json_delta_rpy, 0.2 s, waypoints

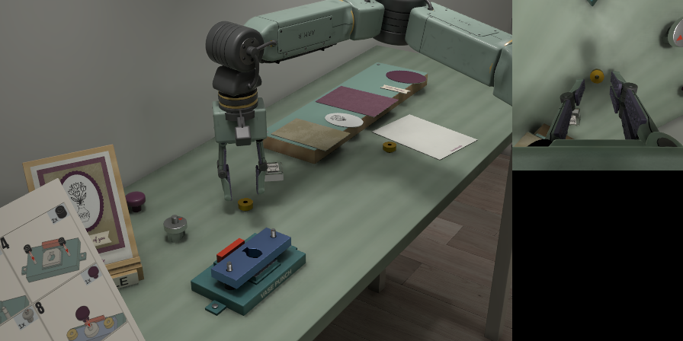R 643 266 47, 0 0 -100, 68 74 0, 43. Base. Camera -106 1023 660, 60 -64 -48, -74 -67 -4

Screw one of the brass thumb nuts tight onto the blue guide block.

{"arm": {"position": {"x": -2.3, "y": 2.2, "z": -17.0}, "rotation": {"roll": 0.0, "pitch": -0.1, "yaw": 0.8}}, "base": {"forward": -0.2, "left": 0.1, "turn_left": 0.0}}
